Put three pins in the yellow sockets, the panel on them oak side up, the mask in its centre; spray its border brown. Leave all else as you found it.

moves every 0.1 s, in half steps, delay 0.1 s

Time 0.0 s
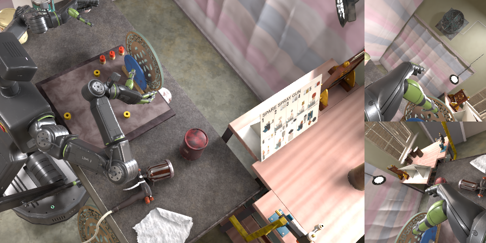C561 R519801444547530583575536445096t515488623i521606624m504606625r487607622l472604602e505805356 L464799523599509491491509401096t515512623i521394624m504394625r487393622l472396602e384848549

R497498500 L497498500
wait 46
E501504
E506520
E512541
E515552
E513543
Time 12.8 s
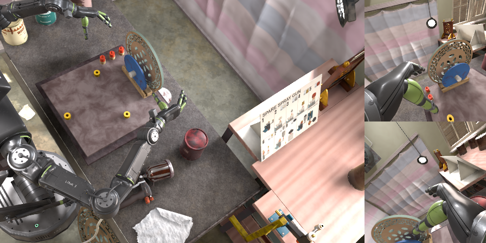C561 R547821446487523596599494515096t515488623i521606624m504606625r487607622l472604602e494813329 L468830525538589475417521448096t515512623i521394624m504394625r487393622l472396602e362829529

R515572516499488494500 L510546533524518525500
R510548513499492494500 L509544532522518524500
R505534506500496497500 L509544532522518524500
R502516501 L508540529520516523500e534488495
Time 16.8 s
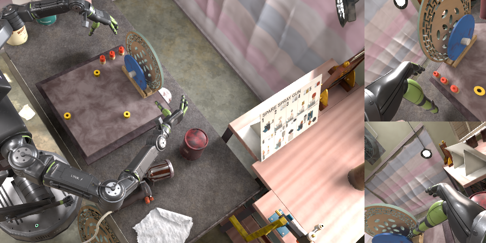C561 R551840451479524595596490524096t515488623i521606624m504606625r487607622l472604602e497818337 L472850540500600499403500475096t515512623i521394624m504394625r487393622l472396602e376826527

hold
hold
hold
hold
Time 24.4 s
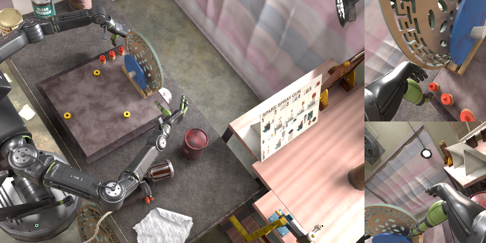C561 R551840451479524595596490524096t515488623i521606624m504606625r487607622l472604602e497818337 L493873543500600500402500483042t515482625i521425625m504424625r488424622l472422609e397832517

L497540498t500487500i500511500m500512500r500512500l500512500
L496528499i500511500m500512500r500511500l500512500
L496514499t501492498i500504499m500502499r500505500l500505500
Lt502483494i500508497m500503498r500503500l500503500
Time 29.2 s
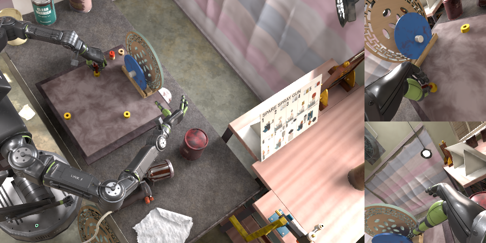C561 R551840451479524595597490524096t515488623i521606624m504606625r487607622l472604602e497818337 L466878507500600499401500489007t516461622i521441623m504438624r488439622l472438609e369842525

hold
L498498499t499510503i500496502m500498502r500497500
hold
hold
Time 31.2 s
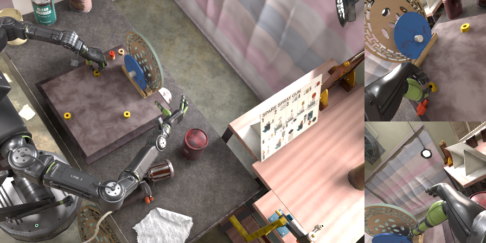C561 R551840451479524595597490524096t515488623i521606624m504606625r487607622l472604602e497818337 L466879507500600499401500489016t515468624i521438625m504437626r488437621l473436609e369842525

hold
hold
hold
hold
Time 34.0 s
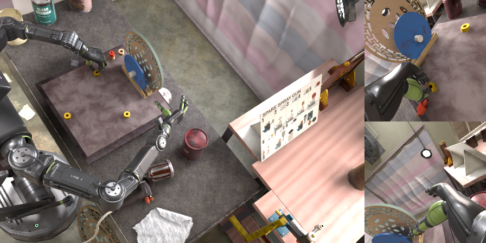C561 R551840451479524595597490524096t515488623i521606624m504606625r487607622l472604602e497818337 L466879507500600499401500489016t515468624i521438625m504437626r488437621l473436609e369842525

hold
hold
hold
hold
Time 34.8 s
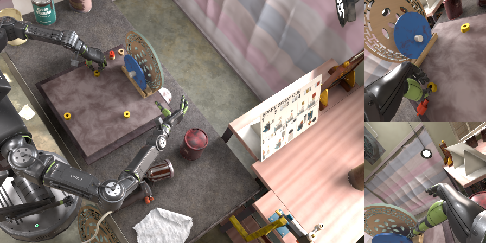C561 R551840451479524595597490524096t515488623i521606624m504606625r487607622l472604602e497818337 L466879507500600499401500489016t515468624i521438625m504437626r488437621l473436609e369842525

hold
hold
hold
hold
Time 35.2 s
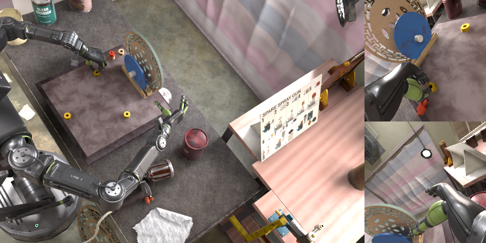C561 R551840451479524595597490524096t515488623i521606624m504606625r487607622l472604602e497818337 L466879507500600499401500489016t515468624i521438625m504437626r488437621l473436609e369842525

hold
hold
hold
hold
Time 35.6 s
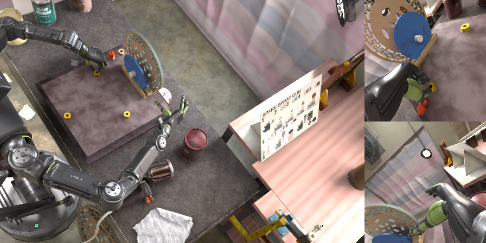C561 R551840451479524595597490524096t515488623i521606624m504606625r487607622l472604602e497818337 L466879507500600499401500489016t515468624i521438625m504437626r488437621l473436609e369842525

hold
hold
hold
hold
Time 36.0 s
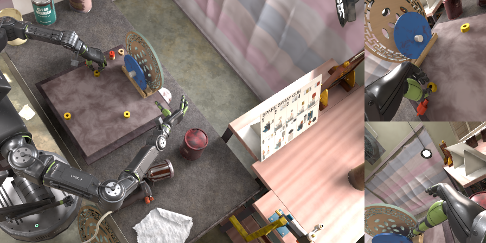C561 R551840451479524595597490524096t515488623i521606624m504606625r487607622l472604602e497818337 L466879507500600499401500489016t515468624i521438625m504437626r488437621l473436609e369842525

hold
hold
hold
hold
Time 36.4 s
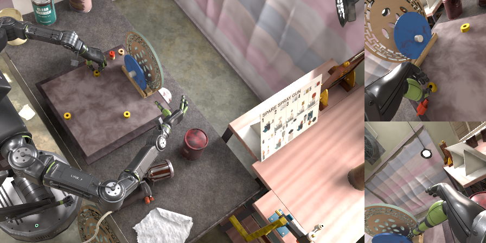C561 R551840451479524595597490524096t515488623i521606624m504606625r487607622l472604602e497818337 L466879507500600499401500489016t515468624i521438625m504437626r488437621l473436609e369842525

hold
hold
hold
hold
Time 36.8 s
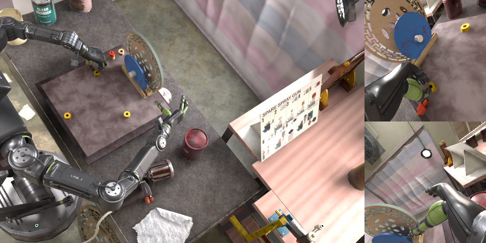C561 R551840451479524595597490524096t515488623i521606624m504606625r487607622l472604602e497818337 L466879507500600499401500489016t515468624i521438625m504437626r488437621l473436609e369842525

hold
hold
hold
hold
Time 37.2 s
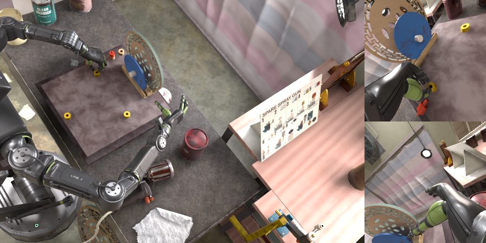C561 R551840451479524595597490524096t515488623i521606624m504606625r487607622l472604602e497818337 L466879507500600499401500489016t515468624i521438625m504437626r488437621l473436609e369842525

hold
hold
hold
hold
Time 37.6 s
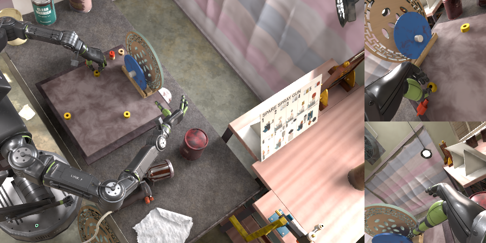C561 R551840451479524595597490524096t515488623i521606624m504606625r487607622l472604602e497818337 L466879507500600499401500489016t515468624i521438625m504437626r488437621l473436609e369842525

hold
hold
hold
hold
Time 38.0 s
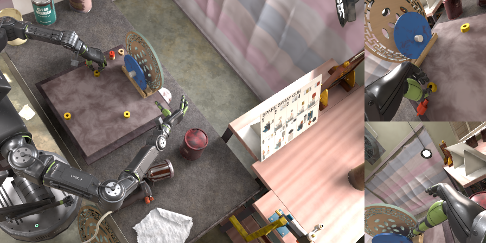C561 R551840451479524595597490524096t515488623i521606624m504606625r487607622l472604602e497818337 L466879507500600499401500489016t515468624i521438625m504437626r488437621l473436609e369842525

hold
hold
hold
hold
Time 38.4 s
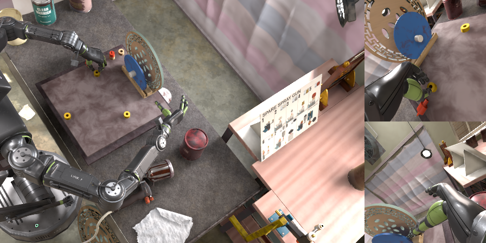C561 R551840451479524595597490524096t515488623i521606624m504606625r487607622l472604602e497818337 L466879507500600499401500489016t515468624i521438625m504437626r488437621l473436609e369842525

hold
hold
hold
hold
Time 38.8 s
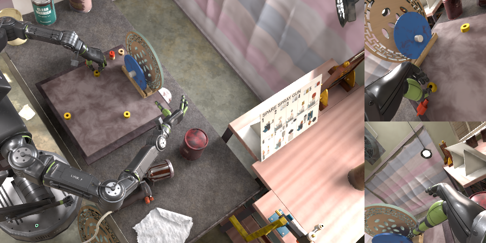C561 R551840451479524595597490524096t515488623i521606624m504606625r487607622l472604602e497818337 L466879507500600499401500489016t515468624i521438625m504437626r488437621l473436609e369842525

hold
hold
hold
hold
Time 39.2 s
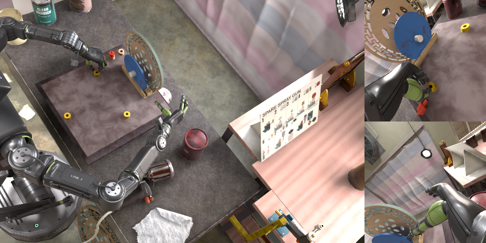C561 R551840451479524595597490524096t515488623i521606624m504606625r487607622l472604602e497818337 L466879507500600499401500489016t515468624i521438625m504437626r488437621l473436609e369842525

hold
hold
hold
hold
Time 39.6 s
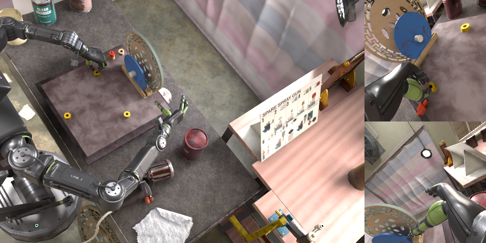C561 R551840451479524595597490524096t515488623i521606624m504606625r487607622l472604602e497818337 L466879507500600499401500489016t515468624i521438625m504437626r488437621l473436609e369842525

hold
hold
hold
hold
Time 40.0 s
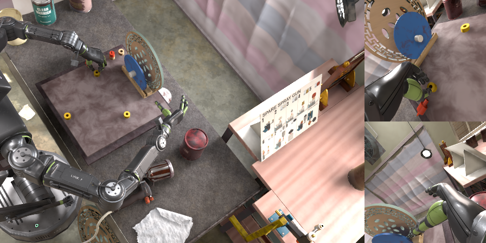C561 R551840451479524595597490524096t515488623i521606624m504606625r487607622l472604602e497818337 L466879507500600499401500489016t515468624i521438625m504437626r488437621l473436609e369842525

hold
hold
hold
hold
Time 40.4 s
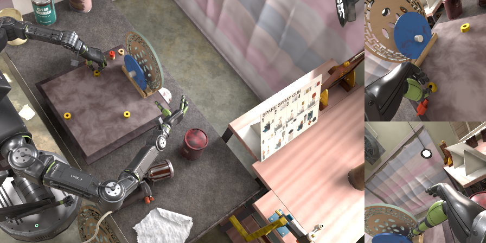C561 R551840451479524595597490524096t515488623i521606624m504606625r487607622l472604602e497818337 L466879507500600499401500489016t515468624i521438625m504437626r488437621l473436609e369842525

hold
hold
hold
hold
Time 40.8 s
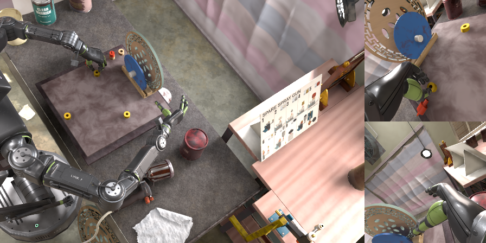C561 R551840451479524595597490524096t515488623i521606624m504606625r487607622l472604602e497818337 L466879507500600499401500489016t515468624i521438625m504437626r488437621l473436609e369842525

hold
L497478500t500508500i500493500m500493500r500493500l500492500
L496460502498500499500t500514500i500486500m500487500r500490500l500488500
L491448508492496494500m500488500r500490500l500488500
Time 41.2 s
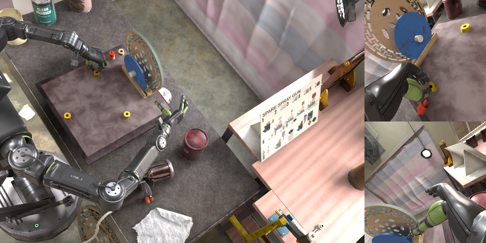C561 R551840451479524595597490524096t515488623i521606624m504606625r487607622l472604602e497818337 L466877507500600499401500489019t515470625i521436625m504436626r488435622l473433609e369841525

L484450515483492490500r500492500
L479466522477488488500r500496500
L476488525472486487500
L475500526471486486500
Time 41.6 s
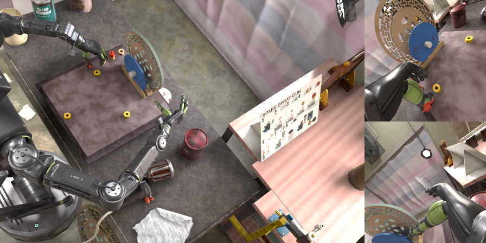C561 R551840451479524595596490524096t515488623i521606624m504606625r487607622l472604602e497818337 L464868509506599489401505484043t514482624i521424625m504424626r488424622l473422609e363839527

L475502526472486484500
L476502525472486484500
L476502525471486486500
L475502526471488486500
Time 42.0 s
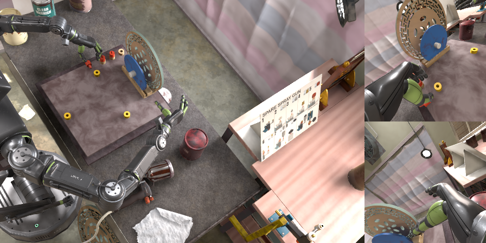C561 R551840451479524595596490524096t515488623i521606624m504606625r487607622l472604602e497818337 L460868514519593469405511472043t514482624i521424625m504424626r488423622l473422609e352841526

L475504524472488484500
L475504524472486484500
L475504524474486485500
L479506522477488488500
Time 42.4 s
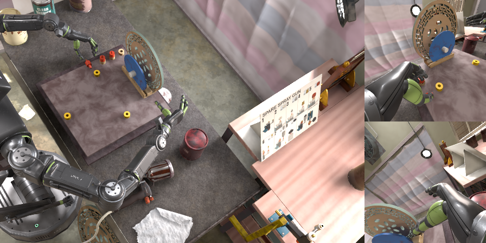C561 R551840451479524595596490524096t515488623i521606624m504606625r487607622l472604602e497818337 L455869519533582453409514460043t514482624i521424625m504424626r488423622l473422609e341841524

L482512517480490490500
L488518509486494492500
L492520504492496494500
L496512502
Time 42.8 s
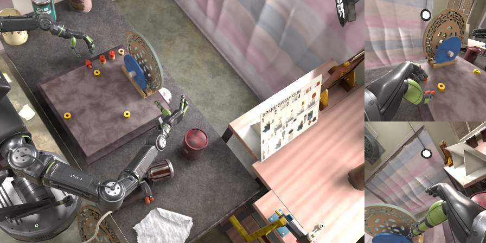C561 R551839451479524595596490524096t515488623i521606624m504606625r487607622l472604602e497818338 L452871523543571444414514451043t514482624i521424625m504424626r488423622l473422609e336843522

hold
L500498497
hold
hold
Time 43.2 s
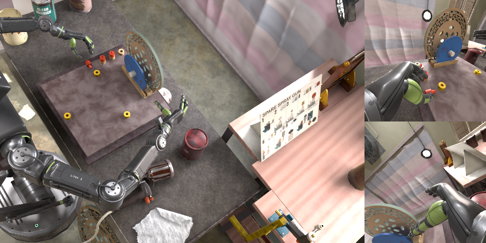C561 R551839451479524595596490524096t515488623i521606624m504606625r487607622l472604602e497818338 L452873523544570444414514450043t514482624i521424625m504424626r488423622l473422609e335844522

L498498499
hold
hold
hold
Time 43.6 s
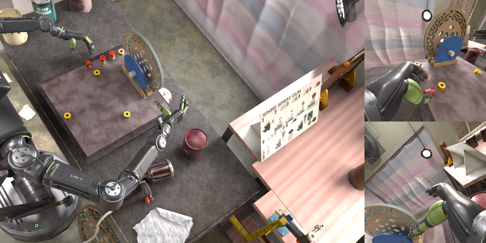C561 R551840451479524595596490524096t515488623i521606624m504606625r487607622l472604602e497818338 L452873523544570444414514450043t514482624i521424625m504424626r488423622l473422609e335844522

hold
hold
hold
hold
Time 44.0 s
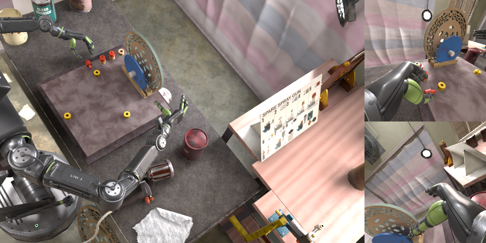C561 R551840451479524595596490524096t515488623i521606624m504606625r487607622l472604602e497818338 L452873523544570444414514450043t514482624i521424625m504424626r488423622l473422609e335844522

hold
hold
hold
hold
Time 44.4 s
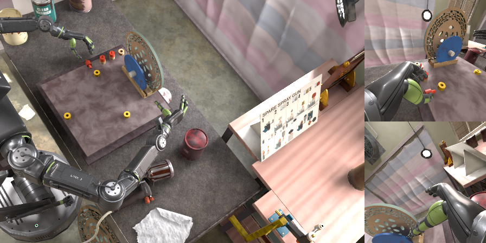C561 R551840451479524595597490524096t515488623i521606624m504606625r487607622l472604602e497818338 L452873523544570444414514450043t514482624i521424625m504424626r488423622l473422609e335844522

hold
hold
hold
hold
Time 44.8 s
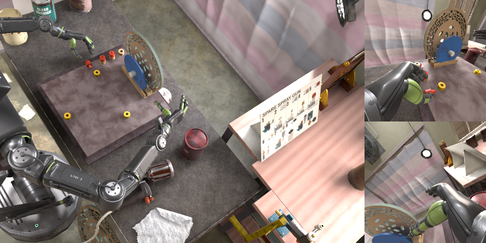C561 R551840451479524595597490524096t515488623i521606624m504606625r487607622l472604602e497818338 L452873523544570444414514450043t514482624i521424625m504424626r488423622l473422609e335844522

hold
hold
hold
hold
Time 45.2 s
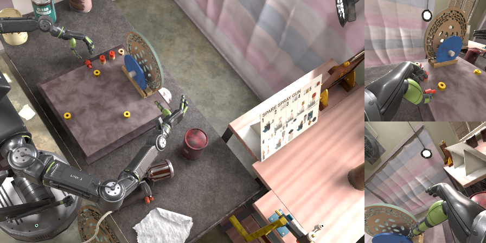C561 R551840451479524595596490524096t515488623i521606624m504606625r487607622l472604602e497818338 L452873523544570444414514450043t514482624i521424625m504424626r488423622l473422609e335844522

hold
L502512494500498500500
L507526488
L508534486500498500500
